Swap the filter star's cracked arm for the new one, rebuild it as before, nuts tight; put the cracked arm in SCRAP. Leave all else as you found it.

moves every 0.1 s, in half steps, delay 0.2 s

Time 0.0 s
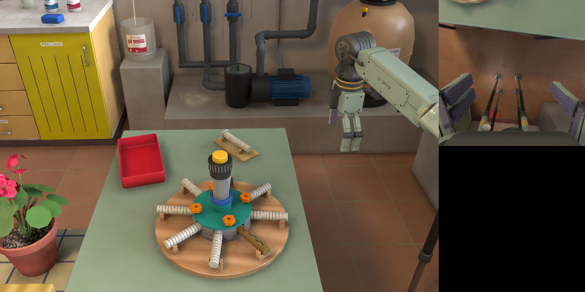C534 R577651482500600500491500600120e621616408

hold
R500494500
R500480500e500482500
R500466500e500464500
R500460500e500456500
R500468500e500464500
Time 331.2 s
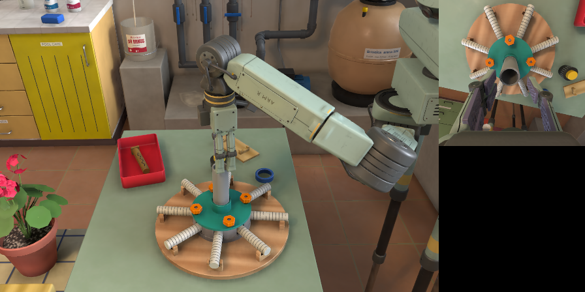C534 R499638447500600501475500597057e571613405

R554538581e502498499
R552556576e497508497
R548566573e492512498
R548570573e487512501
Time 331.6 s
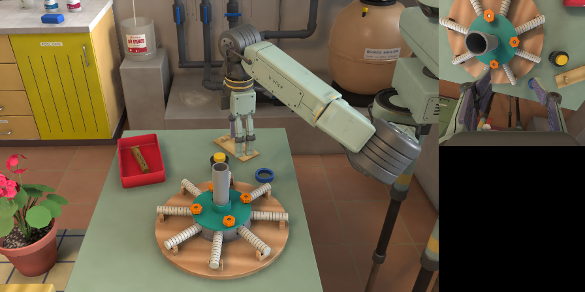C534 R511640465500600500475500597072e572610406

R547570571e482510505
R547570571e476508510
R545572569e470514512
R539572561e454542510
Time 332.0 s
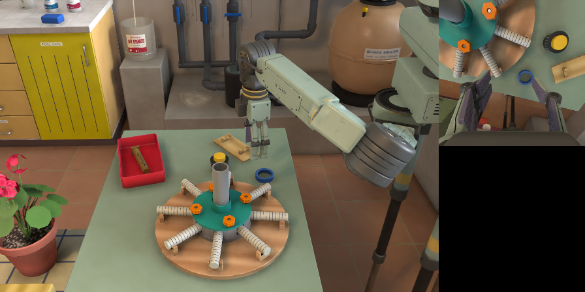C534 R521655480500600500475500597072e570611406

R526574540e457552505
R514572518
R507560506
R501542502
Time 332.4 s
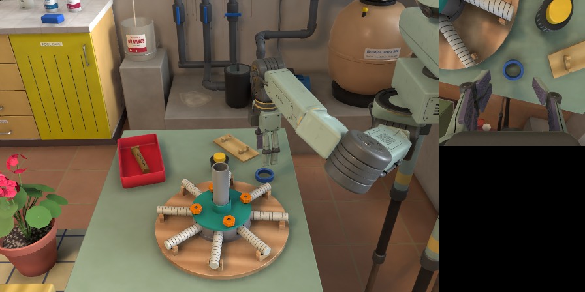C534 R529671493500600500475500597072e561618409

R498524499
hold
hold
hold
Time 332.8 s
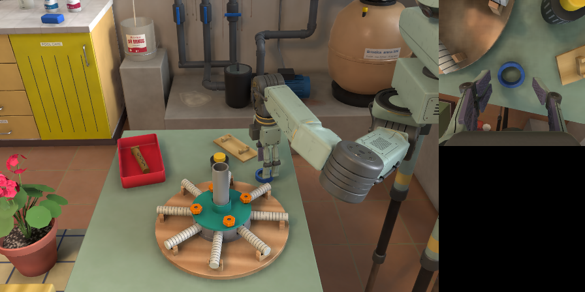C534 R530681494500600500475500597072e560622408

R500514500
R500528500
R500532500
R500526500
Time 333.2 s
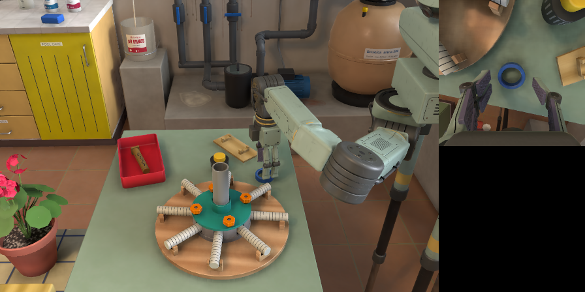C534 R530682493500600500475500597072e560623408

R502516501
hold
hold
R500498500500500500477
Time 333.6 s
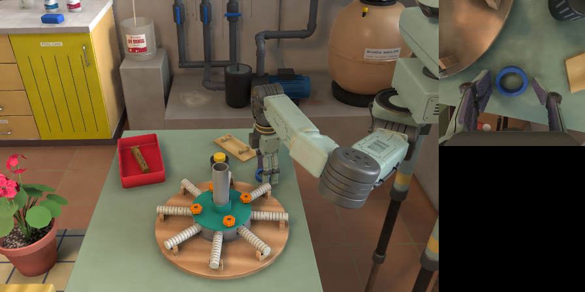C534 R530688493500600500475500597072e559625408

hold
hold
hold
hold
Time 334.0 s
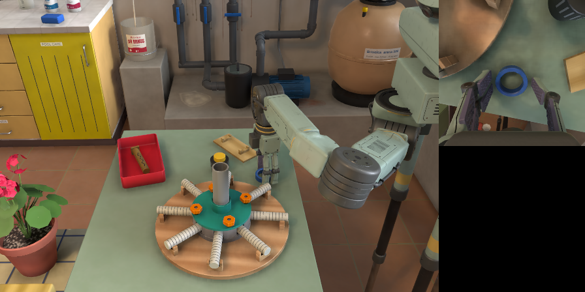C534 R530687494500600500475500597065e559625408

hold
hold
hold
R500482500
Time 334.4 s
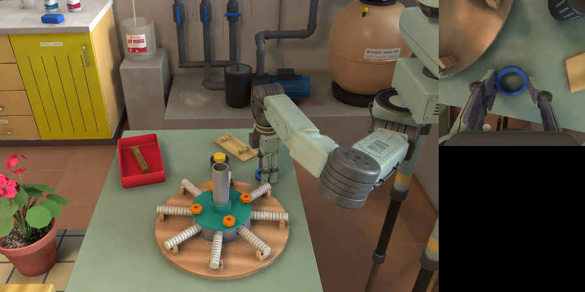C534 R530687494500600500475500597053e559625408

R499460498
R497440495
R492428490
R481422472
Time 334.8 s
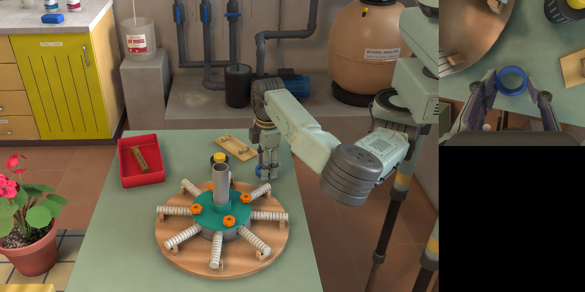C534 R530682493500600500475500597053e560624408

R468424452
R457422436
R456428434
R455428431
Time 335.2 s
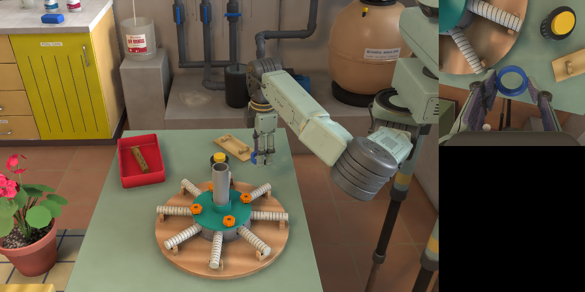C534 R525665486500600501475499597053e564619406

R456430434
R455430431e514478502
R453432429
R451440428
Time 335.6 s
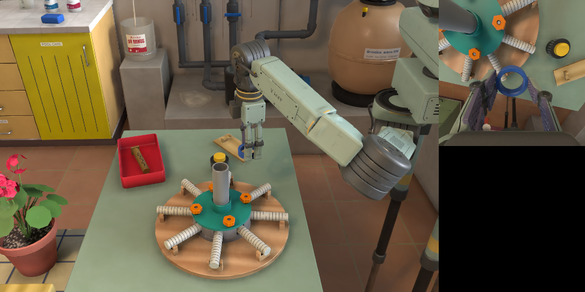C534 R515649471501600501475499597053e569617404

R448452424e502482507
R448470424e512470510
R452486427e511476507
R463506446
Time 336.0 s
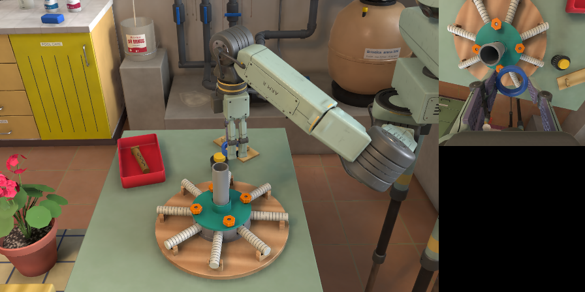C534 R504637455501600501475499597053e570613405

R479522471
R491518489
hold
hold
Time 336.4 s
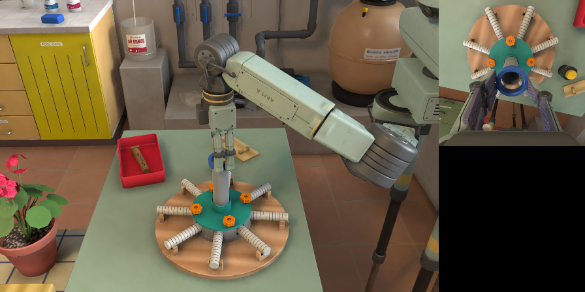C534 R498638445501600501475500597053e571611406

R502508501
R502512501
R502514501
R500512500
